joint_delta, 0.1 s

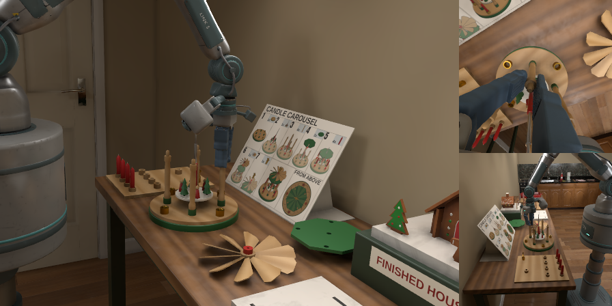R joints 19 44 104 -1 32 -142, 546 -176 142, -1 -1 -100, -82 -57 1, 16. Torso joints 375. Base. Camera -234 -1080 481, 64 72 -25, 75 -66 5

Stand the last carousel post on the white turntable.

R500501499501501499516 B500500500
